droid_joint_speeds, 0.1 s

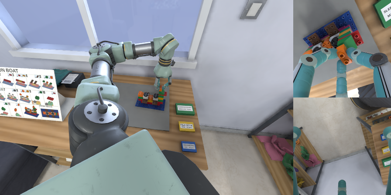R joints 113 35 -79 105 -116 136 114, 426 -153 382, 0 0 -100, 0 100 0, 142, tips 0 -82 147, 71 41 147, -71 41 147. L joints 69 77 -64 106 -136 124 -58, 396 474 164, -5 2 -100, 74 -67 -6, 16, tips 0 17 148, 12 -9 148, -13 -9 148. Torso joints 335. Base. Head 59 46. Camera 66 71 611, 35 60 -72, 86 -51 0

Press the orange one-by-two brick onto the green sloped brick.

[0.00, 0.00, 0.00, 0.00, 0.00, 0.00, 0.00, 0.00, 0.000, 0.000, 0.000, 0.000, 0.000, 0.000, 0.000, 0.000, 0.000, -0.04, -0.02, 0.00, -0.02, 0.00, -0.05, 0.02, 0.99, 0.000, 0.000, 0.000, 0.000, 0.000, 0.000, 0.000, 0.000, 0.000, 0.000, 0.000, 0.000, 0.00, 0.00, 0.00]
